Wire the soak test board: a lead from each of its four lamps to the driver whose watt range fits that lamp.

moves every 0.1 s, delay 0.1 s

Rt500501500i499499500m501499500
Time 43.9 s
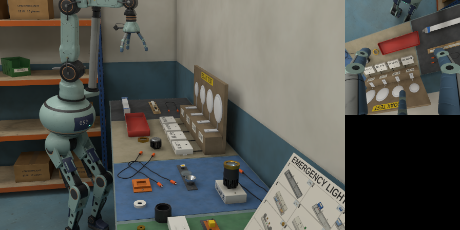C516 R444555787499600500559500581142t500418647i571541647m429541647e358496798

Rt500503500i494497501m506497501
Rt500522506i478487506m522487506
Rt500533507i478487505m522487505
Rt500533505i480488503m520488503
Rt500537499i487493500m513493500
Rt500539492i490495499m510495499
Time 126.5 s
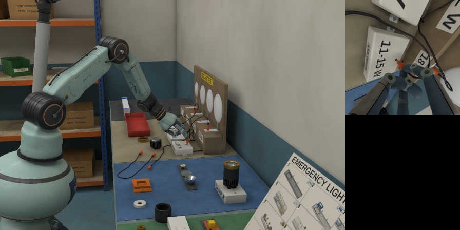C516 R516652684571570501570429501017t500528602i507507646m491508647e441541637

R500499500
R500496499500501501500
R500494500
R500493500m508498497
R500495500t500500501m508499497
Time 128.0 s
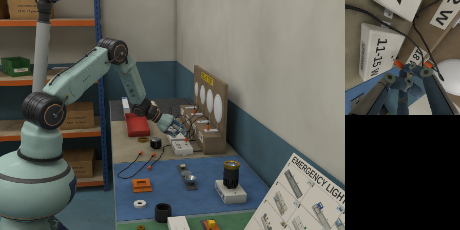C516 R516650684585553500553415500015t500528602i507506646m494506647e439545642

R498501500500500492500
hold
hold
hold
R500503500
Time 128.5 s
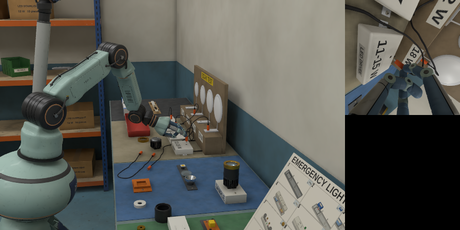C516 R515650684589545501545411500015t500528602i507506646m494506647e439547644

R500506500
R500506500
R500505500
R500505500499500500500
R500504500499499500500
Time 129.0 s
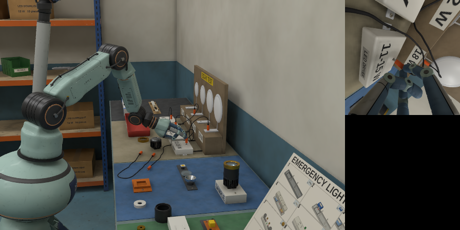C516 R515653684589545500545411500015t500528602i507506646m494506647e440549645

R499503500499499500500
hold
hold
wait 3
R500503500
R500505500
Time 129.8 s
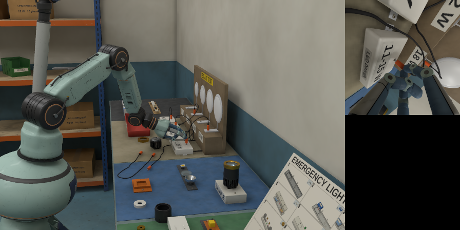C516 R515653684590544501544410501016t500528602i507507646m493507647e440550645

R499506501
R499506501
R499506500
hold
R500504499
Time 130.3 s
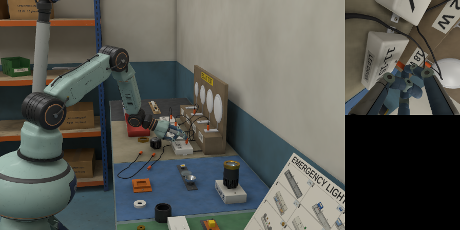C516 R514655685590544501544410501020t500528602i507509646m493512648e440551645

hold
hold
R500506499
R499508499
R498509499
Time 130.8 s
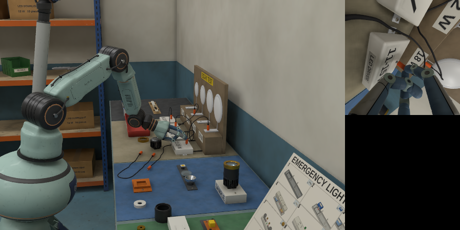C516 R514655685590544501544410501021t500528602i507510646m492512648e440551646

R498510499t500500501
R499507500
R498505500
R498505500
R498506500t500499499
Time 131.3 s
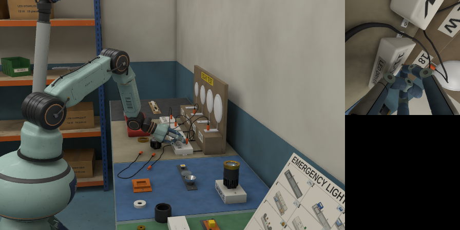C516 R513659684589545501545411501014t500529602i505505644m493507647e440554647

R499505500t500496498
Rt500493502
Rt500491505
Rt500491505
R502503500t500493501
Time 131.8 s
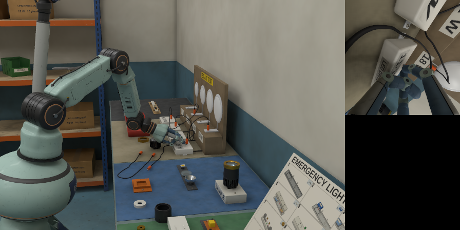C516 R512659684589546501546411501010t500523600i505504644m493507647e440553647

R504495500t500497497
R506488500t500502494
R505487500t500509491
R502491500t500511495
R501496500t500506505
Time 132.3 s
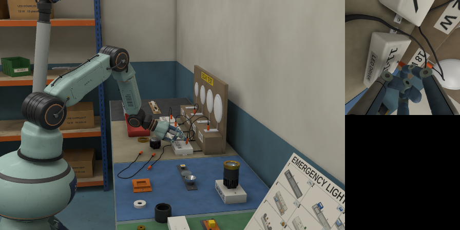C516 R514655684589545501545411501013t500527592i505504644m493507647e440550645

Rt500501509
Rt500498506
Rt500498503
Rt500499501i510504502m492501499
Rt500500501
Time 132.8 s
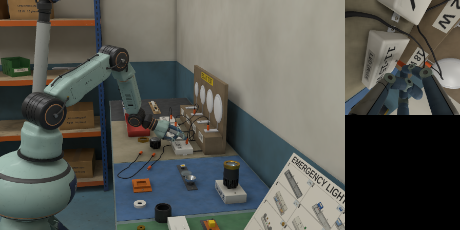C516 R514654684589545501545411502014t500528600i505505644m492507647e440550645

hold
Rt500500501i506503501
Rt500500502i503501501
Ri501500500
hold
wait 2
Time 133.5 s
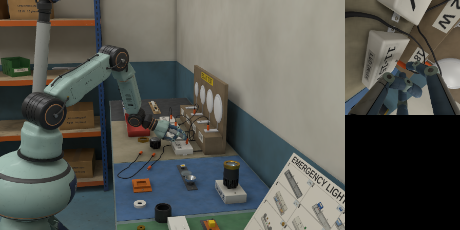C516 R514654684589545501545411502026t500528603i515508646m485508646e440550645

hold
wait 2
R502498500500500506500
R505496500500501511500
R506495500501501514500
R506496500501500516500
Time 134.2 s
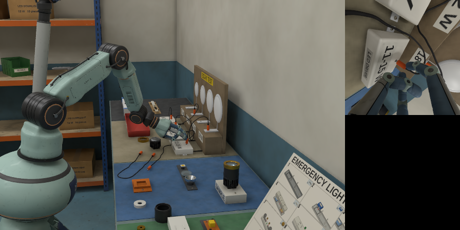C516 R515654684584554500554416501026t500528603i515508646m485508646e440546642

R506495500501500515500
R505496501501500513500
R504498501500500508500
hold
hold
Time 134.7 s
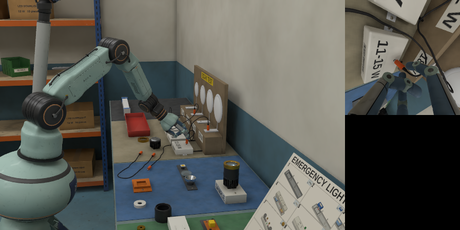C516 R518652685571571500571429500025t500528603i515508646m485508646e442542637

hold
R499500500
R498500500
hold
hold
hold
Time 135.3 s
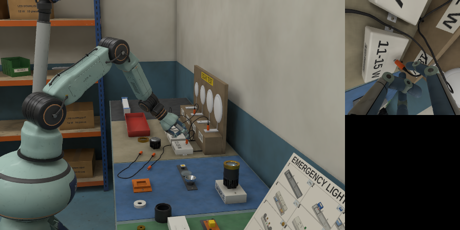C516 R517652685571571500571429500026t500528603i515508646m485508646e442541637

hold
Ri490495499m509495499
Ri485492494m515492494
Ri486492494m514492494
Ri487492492m513493492
Ri481492488m519492488
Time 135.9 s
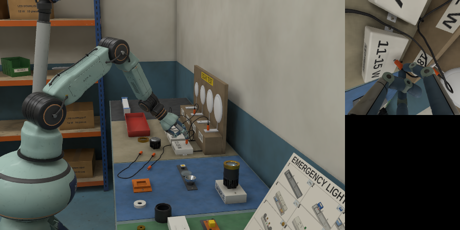C516 R517652685571571500571429500015t500528603i509503645m491503645e442541637

Ri482493488m518493488
Ri483495489m517495489
Rt500500498i483497490
hold
hold
hold
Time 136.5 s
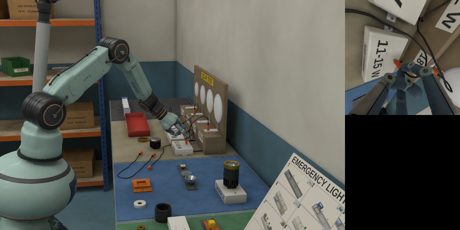C516 R517652685571571500571429500013t500528601i508500644m492500644e441541637

hold
R499504500
R499507500
R499509500
R500509500
R500510500
R500512499
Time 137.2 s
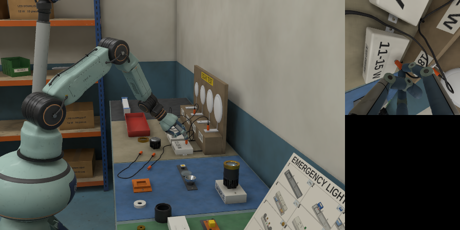C516 R517653685571570500570429500014t500528601i508503644m492504644e442542638

R500513499
R500513499
R500510500t500500501
hold
Rt500500502
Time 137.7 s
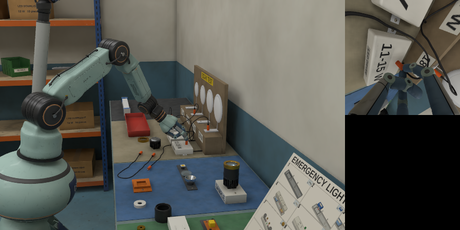C516 R517655685572570500570428500016t500528602i508505644m492505644e442543639

hold
R501508500
R501504500
R501499500
R501496500
R501496500
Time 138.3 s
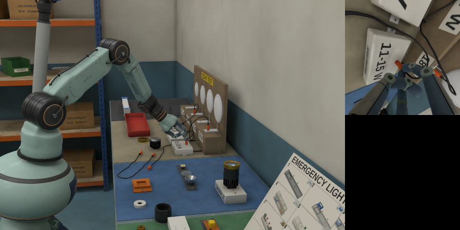C516 R517654685571571500571429500014t500528603i508501644m492502644e442542638

R500497500t500500498
Rt500500499i484498491m517497490
R499498500
Rt500500501
Rm516498491
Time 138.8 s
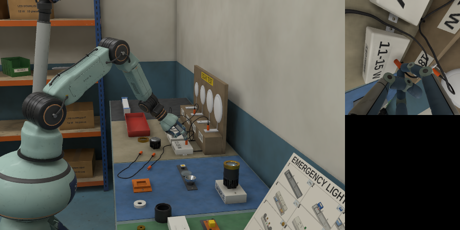C516 R517653685571571500571429500012t500528602i507500643m493500643e442542638

hold
hold
R499498501
hold
hold
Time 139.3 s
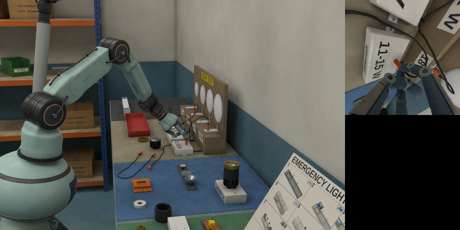C516 R517653685571571500571429500012t500528602i506499643m492499643e442542638

hold
Ri510506500m490506500
Ri509505499m491505499
Ri509505499m491505499
Ri509506502m491506502
Ri503504504m498504504
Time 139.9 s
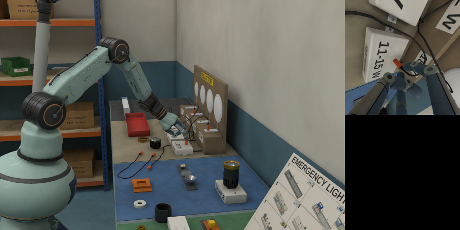C516 R517652685571571500571429500024t500528602i514504642m484504642e441541638

Ri500503504m501503504
Rt500500499
Rt500500498i498501501m503501501
hold
hold
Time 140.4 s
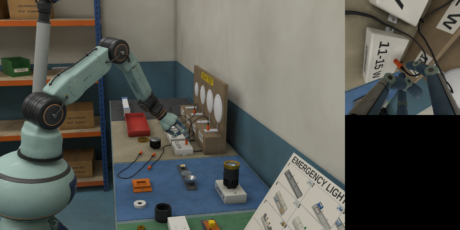C516 R517653685571571500571429500026t500528601i516509646m485509647e441541638

Rt500500501
hold
R501501500t500500502
Rt500500501
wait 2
R492488500
R484474500500499501500
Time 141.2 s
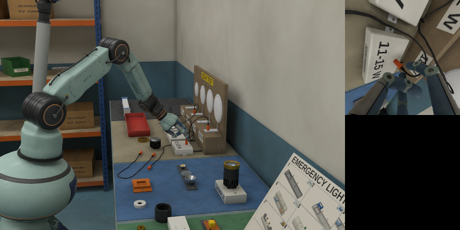C516 R516651685571571500571429500026t500528602i516509646m485509647e441540637

R475466499500495506500
R471467497499490511500
R474476494499487514500
R481487490498486515500
R487494488497487514500
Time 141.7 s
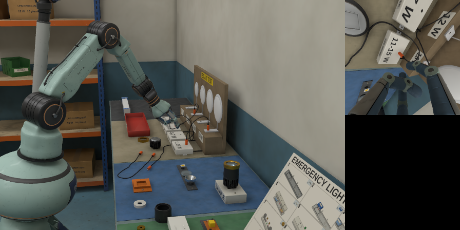C516 R502637682555583510581444516026t500528602i516509646m485509647e433523625

R490497488497489513500
R492498489497490511500
R494498490497490510500
R495499490496490511500
R494500489496490511500
